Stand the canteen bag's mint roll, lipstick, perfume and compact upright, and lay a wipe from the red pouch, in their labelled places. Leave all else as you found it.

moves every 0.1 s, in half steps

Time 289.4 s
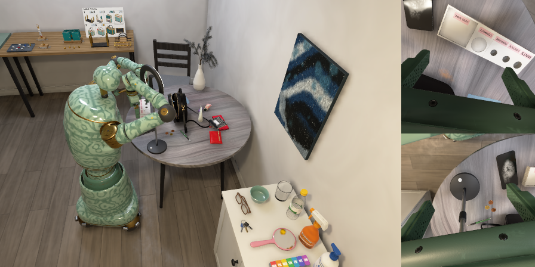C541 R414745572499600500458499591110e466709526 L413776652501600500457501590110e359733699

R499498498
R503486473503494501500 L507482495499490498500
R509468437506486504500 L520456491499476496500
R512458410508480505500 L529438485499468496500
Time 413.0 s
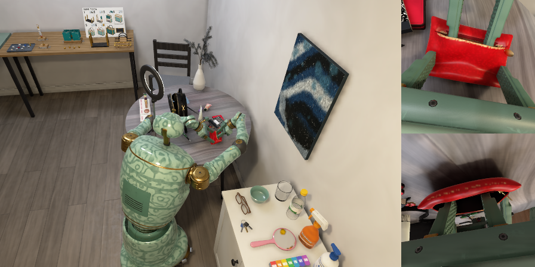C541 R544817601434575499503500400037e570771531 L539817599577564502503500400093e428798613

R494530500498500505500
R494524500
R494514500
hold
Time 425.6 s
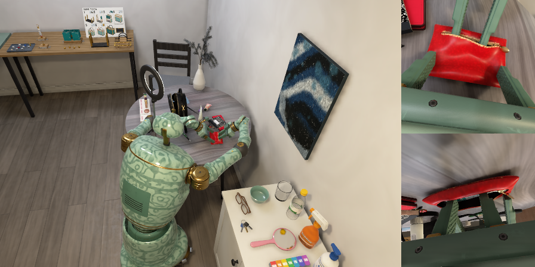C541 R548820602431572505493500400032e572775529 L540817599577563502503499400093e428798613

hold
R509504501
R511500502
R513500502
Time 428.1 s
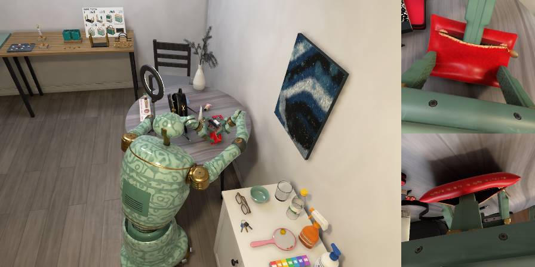C541 R544813601438579498503500400000e569769531 L539817599577564502503500400092e428798613

R496510499501500478500
R498514501501500478500
R500516500501500478500
R500518500500500477500
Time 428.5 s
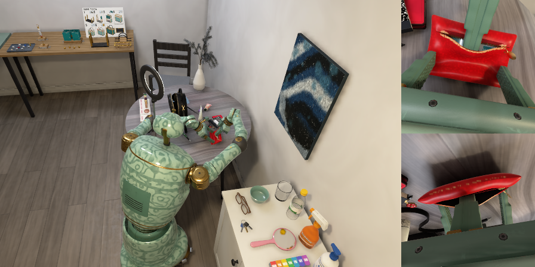C541 R544815601452588498503500400000e570765530 L539817599577564502503499400093e428798613

R503518501500500477532
R507516502500500483500
R511510500500500489500
R508506499
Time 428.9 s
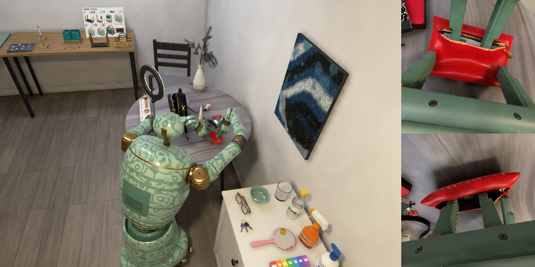C541 R546817601463593499503500400031e569763530 L539817599577564502503499400093e428798613

hold
hold
R500504500
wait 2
R506504504499506503503
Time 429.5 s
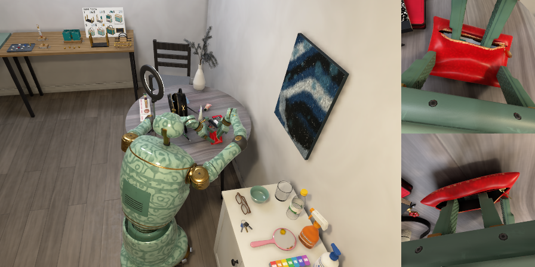C541 R546817602463593499503500400031e569763530 L539817599577564502503499400093e428798613

R511504507499510504500
R508510505500508506500
R503516503501506508500
R503520501499504509500
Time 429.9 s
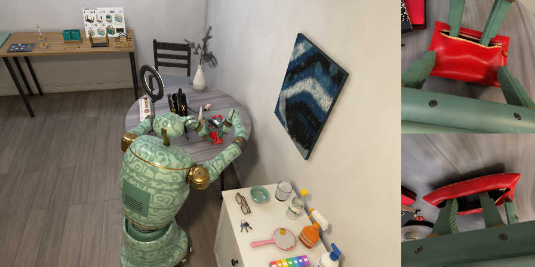C541 R547820602458591501497500400033e570765529 L539817599577564502503499400093e428798613

R503520501499502509500
R501514502
hold
hold
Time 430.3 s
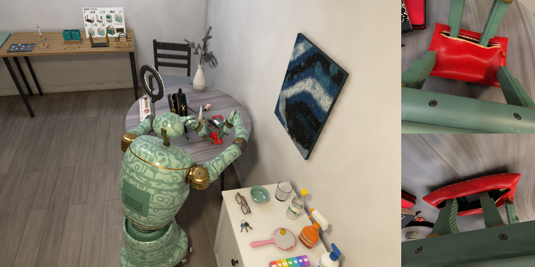C541 R547820602455589502496500400033e570767529 L539817599577564502503500400093e428798613

hold
R499500503501502508500
R496490501501504521500
R492488501500506530500
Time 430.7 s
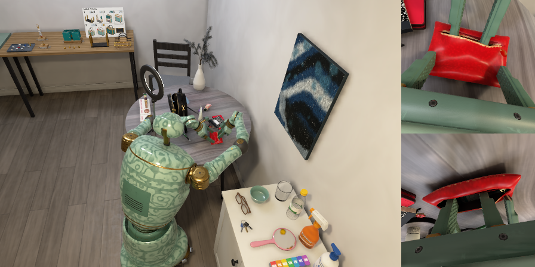C541 R547819602448586502495500400034e571769529 L539817599577564502503499400093e428798613

R492494501501506532500
R494510502502504523500
R499522503502502510500
R499518503501500504500
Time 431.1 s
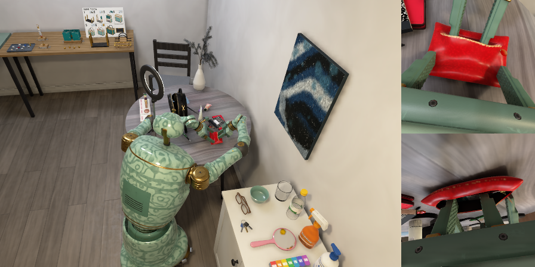C541 R546820602435576505492500400034e573774528 L539817599577564502503499400093e428798613

hold
hold
R498516501499500498493
R496518501499500498490
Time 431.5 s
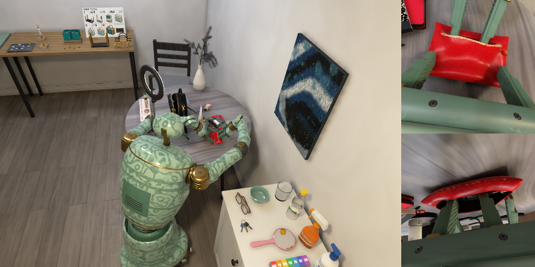C541 R546820602434575505493500400026e573774528 L539817599577564502503499400093e428798613

hold
R498520501499500498490
R499520503499500498490
R501520502497500499491
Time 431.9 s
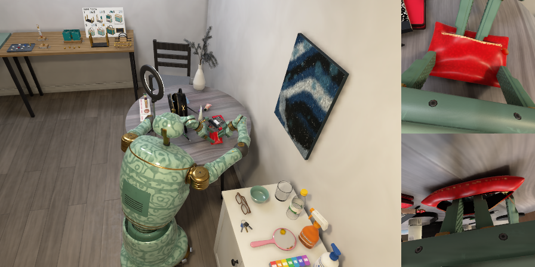C541 R546820602434575506492501400009e573774528 L539817599577564502503500400093e428798613

R500520500497500497491
R502520499497500497508
hold
hold
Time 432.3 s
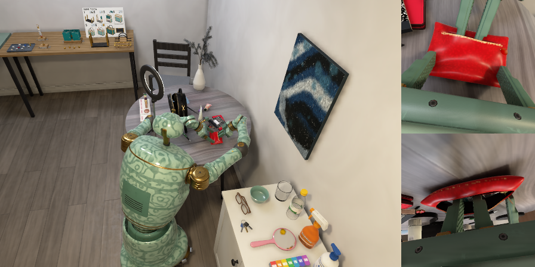C541 R546820602434575505492500400015e573774528 L539817599577564502503500400093e428798613

R501504502500500500500 L501504502500500500500
hold
R501504502 L501506502
hold
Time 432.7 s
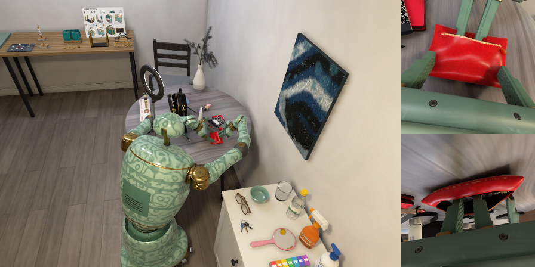C541 R546820602433574506492501400016e573775528 L540816599578563502503499400094e427798613

hold
R496510501499500496500 L501518502499500504500
R494514502498500494494 L503526501500500506500
R494516500 L503524501
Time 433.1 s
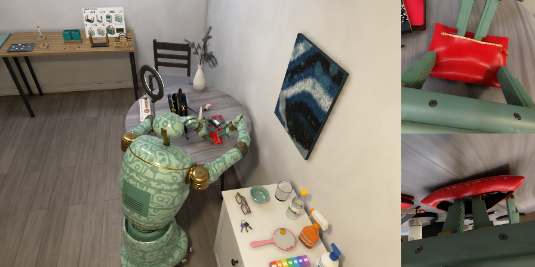C541 R545820602435575505492501400011e573774528 L540817599577564502503500400093e428798613

R494516502497498499493
hold
hold
R501516502
R501514502
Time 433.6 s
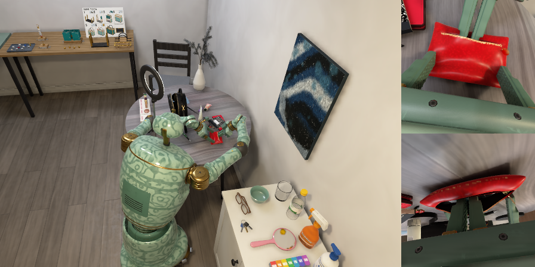C541 R545820602434575505493500400005e572774529 L540817599577564502503499400093e428798613

R501514502499500496490
hold
hold
R496502499498496490500
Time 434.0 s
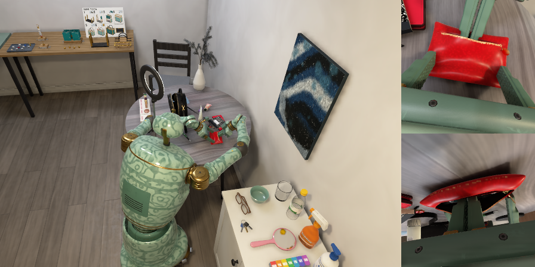C541 R545820602435575504493500400003e572774529 L540817599577564502503499400093e428798613

R491490499499492479500
R489478498499490475500 L501522502
R490472495499490475500
R492472496499490473500
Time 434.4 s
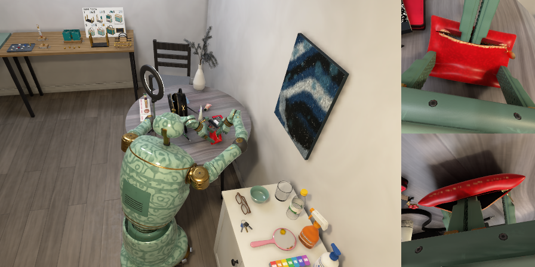C541 R543815602450587500500500400002e570767530 L540817599577564502503499400093e428798613

R495472498501492472500
R496480499500496483500
R498490501500498494500
hold
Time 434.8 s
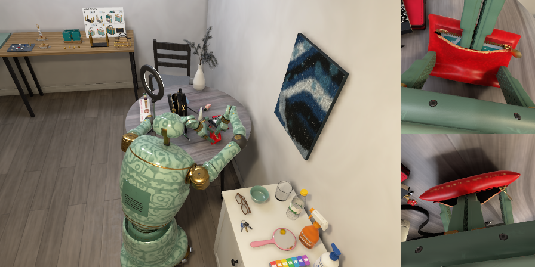C541 R543812602461592498503499400002e568761530 L540817599577564502503500400092e428798613

hold
R500488500499500504500
R502478499500500506500
R503474501500500506500
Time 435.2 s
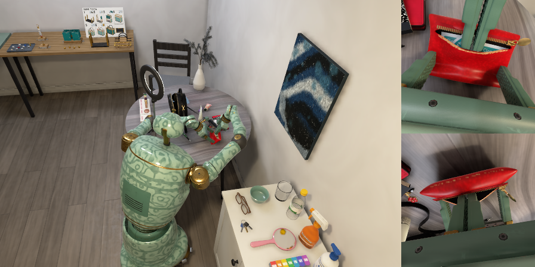C541 R543811601459591498503499400002e568761530 L540817599577563502503500400092e428798613

R503476501500500506500
R502488499
hold
R503500501
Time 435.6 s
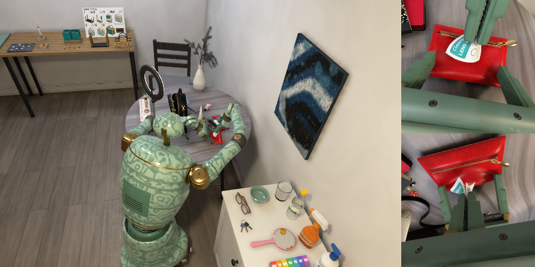C541 R543807601457590498503500400002e568759530 L540817599577563502503499400093e428798613

R503502501
hold
hold
R503504501
R503506501
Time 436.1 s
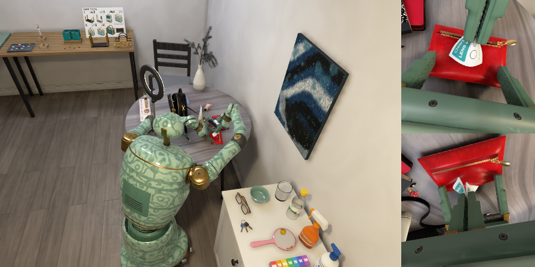C541 R543808601457590498503500400002e568760530 L540817599577563501503499400093e428798613

hold
hold
hold
R503498501499500515500 L500506500
R507494502499500528500 L500490500
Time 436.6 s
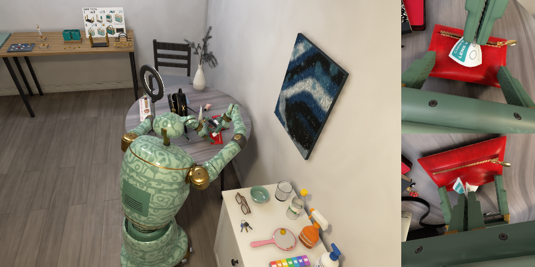C541 R543808601453588498503500400002e568761530 L540817599577564501503499400094e428798613

R509492501499500532500 L501476502
R504490501499500532500 L498468501503500501490
R504490501499500532500 L498472501502500499490
R506492500499500532500 L496478499501500497486
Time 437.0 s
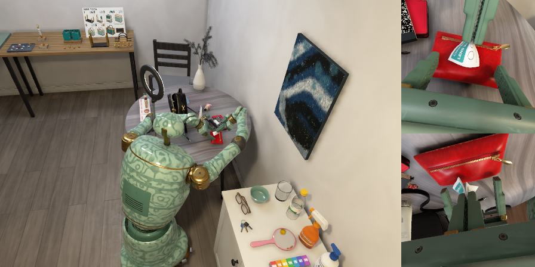C541 R545806602433574498503500400002e568767532 L540811599576565502503500400084e429794614

R506490500499500532500 L494482500501500496500
R506492500498500529500 L496484499
R504496499498500518500 L497490499499500498500
hold
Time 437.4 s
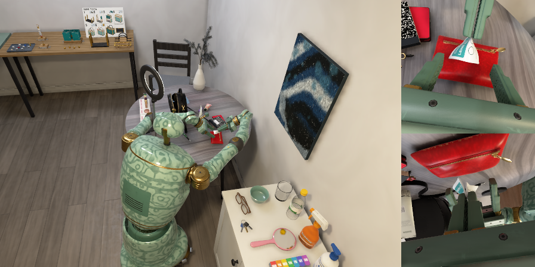C541 R547804602420559497503499400002e565772536 L539808599578563502503500400070e428793614

hold
L498500501
hold
hold
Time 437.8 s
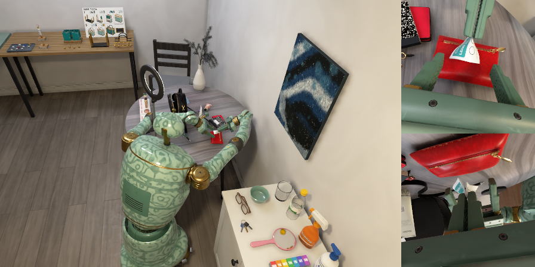C541 R547804602420559497503499400002e565772536 L539808600578563502503500400070e428793614

R499498496
R497496497
hold
hold
hold
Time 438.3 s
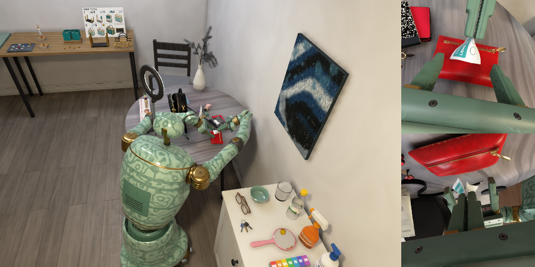C541 R546804602420559497503499400002e566771535 L539808600578563502503500400070e428793614

L513500500500500500496
L527502503
L531504504
L529504502502500499496
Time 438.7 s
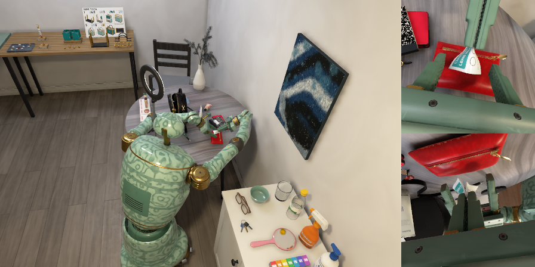C541 R546804602420559497503499400002e566771535 L544809600578563502503500400066e432793613

L517502500
hold
hold
L499498498500500500496
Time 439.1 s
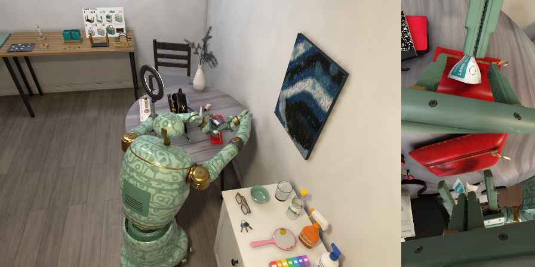C541 R546804602420559497503499400002e566771535 L546809601578563502503500400062e434793612

hold
L499498498500500500496
hold
L497500499500500500496
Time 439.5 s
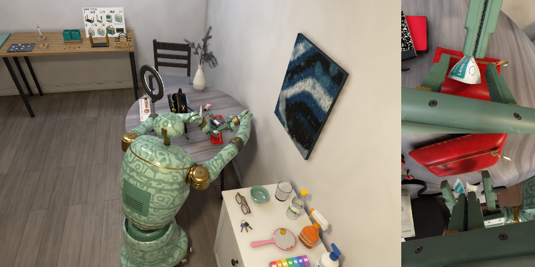C541 R546804602420559497503499400002e566771535 L546809600578563502503500400054e434793612

hold
L500498500500500500496
hold
L499498498500500500496
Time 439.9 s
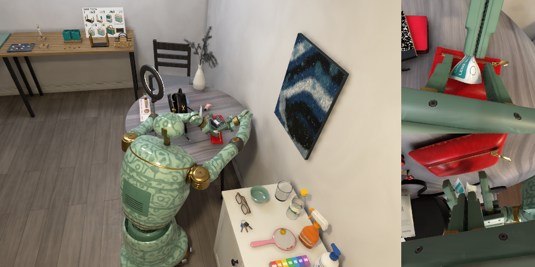C541 R546804602420559497503499400002e566771535 L546809601578563502503500400046e434793612

hold
L499500498500500500496
hold
L499498498500500500496
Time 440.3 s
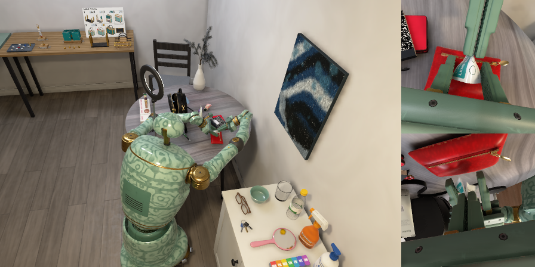C541 R546804602420559497503499400002e566771535 L546809600578563502503500400038e434793612

hold
L499498498499500498496
hold
L498498501500500500496
